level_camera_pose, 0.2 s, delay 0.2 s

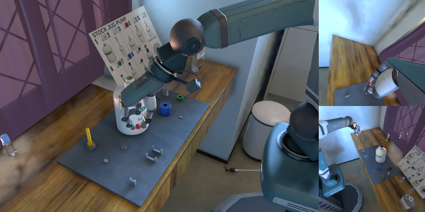R -49 435 472, 0 100 0, -98 0 -19, 2, tips 16 35 124, 16 61 125, 7 44 66. Base. Camera 721, 0 63 78, 100 0 0
R488609368500600500402500481002t500500500i500500500m500500500 B500500500

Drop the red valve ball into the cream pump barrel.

R484611389500600500400500498000t499504499i500496499
